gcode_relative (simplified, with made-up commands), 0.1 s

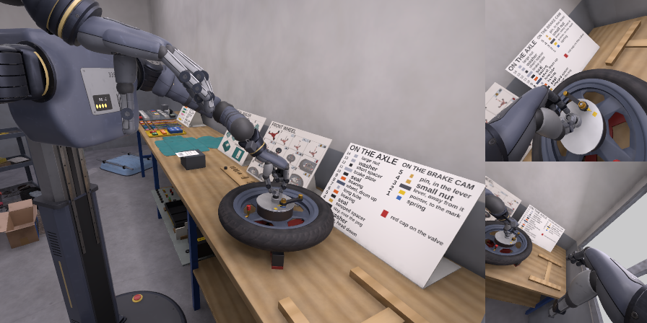R 470 -242 459, 21 15 -97, 79 55 26, 96, tips 15 -11 124, 21 103 125, 4 105 126, -13 105 122, -28 103 103. L 561 188 160, 4 1 -100, -93 -36 -4, 7, tips 15 -31 124, 16 -62 126, 6 -44 74, -10 -40 66, -22 -39 60. Base. Camera 694 -568 523, -29 89 -34, 95 32 2

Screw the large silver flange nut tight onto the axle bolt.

T2 G91 G1 X0.0 Y0.0 Z0.0 A0.2 B0.0 C-3.3 S5.3
T2 M100 (thumb) 0.0 2.5 0.2
T2 M100 (index) 0.5 2.2 0.0
